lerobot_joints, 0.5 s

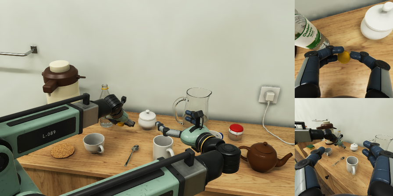R joints 10 89 53 85 -87 -2, 570 -13 280, 22 97 -9, 97 -22 1, 96, tips 0 -57 146, 12 56 147, -12 56 147. L joints 11 82 58 -28 -47 117, 637 367 62, 50 45 -74, 48 -86 -19, 19, tips 0 22 129, 12 -8 131, -12 -21 130. Torso joints 583. Camera -32 -554 779, 59 66 -46, 75 -66 2
{"right_j1.pos": 9.8, "right_j2.pos": 88.7, "right_j3.pos": 52.6, "right_j4.pos": 84.9, "right_j5.pos": -86.7, "right_j6.pos": -1.7, "right_grip.pos": 76, "right_thumb_x.pos": 0.0, "right_thumb_y.pos": -56.9, "right_thumb_z.pos": 145.6, "right_index_x.pos": 11.5, "right_index_y.pos": 55.8, "right_index_z.pos": 146.6, "right_middle_x.pos": -11.5, "right_middle_y.pos": 55.8, "right_middle_z.pos": 146.6, "left_j1.pos": 10.7, "left_j2.pos": 81.6, "left_j3.pos": 58.2, "left_j4.pos": -28.0, "left_j5.pos": -47.4, "left_j6.pos": 117.3, "left_grip.pos": 15, "left_thumb_x.pos": 0.0, "left_thumb_y.pos": 22.1, "left_thumb_z.pos": 129.2, "left_index_x.pos": 11.5, "left_index_y.pos": -7.8, "left_index_z.pos": 130.8, "left_middle_x.pos": -11.5, "left_middle_y.pos": -21.1, "left_middle_z.pos": 130.2, "t1.pos": 583.4}

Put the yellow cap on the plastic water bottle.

{"right_j1.pos": -6.0, "right_j2.pos": 83.1, "right_j3.pos": 44.9, "right_j4.pos": 85.1, "right_j5.pos": -67.1, "right_j6.pos": -4.9, "right_grip.pos": 56, "right_thumb_x.pos": 0.0, "right_thumb_y.pos": -47.2, "right_thumb_z.pos": 146.0, "right_index_x.pos": 11.5, "right_index_y.pos": 45.7, "right_index_z.pos": 146.6, "right_middle_x.pos": -11.5, "right_middle_y.pos": 45.7, "right_middle_z.pos": 146.6, "left_j1.pos": 11.6, "left_j2.pos": 94.9, "left_j3.pos": 102.1, "left_j4.pos": -22.4, "left_j5.pos": -58.7, "left_j6.pos": 107.9, "left_grip.pos": 3, "left_thumb_x.pos": 0.0, "left_thumb_y.pos": 18.9, "left_thumb_z.pos": 128.0, "left_index_x.pos": 11.5, "left_index_y.pos": -5.8, "left_index_z.pos": 129.0, "left_middle_x.pos": -11.5, "left_middle_y.pos": -17.1, "left_middle_z.pos": 129.2, "t1.pos": 583.4}
